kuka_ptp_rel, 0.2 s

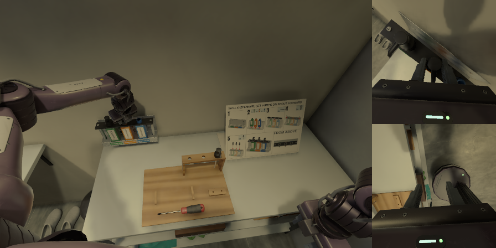R joints 94 72 -114 131 -74 -15 35, 325 -278 231, 2 -4 -100, -92 -38 -1, 50. L joints 87 51 -110 70 -61 -22 -14, 602 472 219, 26 40 -88, 84 -55 0, 31. Torso joints 919. Base. Head 16 47. Camera 133 21 809, 65 19 -73, 28 -96 0

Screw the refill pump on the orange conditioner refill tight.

R: PTP_REL {A1 -0.06, A2 -0.11, A3 -0.02, A4 -0.27, A5 0.10, A6 0.07, A7 -0.17}
L: PTP_REL {A1 3.22, A2 8.55, A3 -5.12, A4 7.24, A5 13.41, A6 6.06, A7 -26.83}
L: GRIP(27.1)
